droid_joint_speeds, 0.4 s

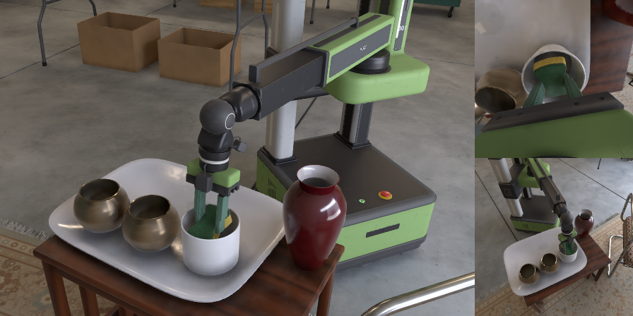R joints 59 262 1 -82 -6, 471 -699 559, 8 -11 -99, 80 59 0, 43. Torso joints 312. Camera 1305 -988 1253, -79 34 -51, 38 92 2

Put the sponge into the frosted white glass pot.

[0.00, 0.001, 0.00, -0.01, 0.00, 0.63, -0.100]
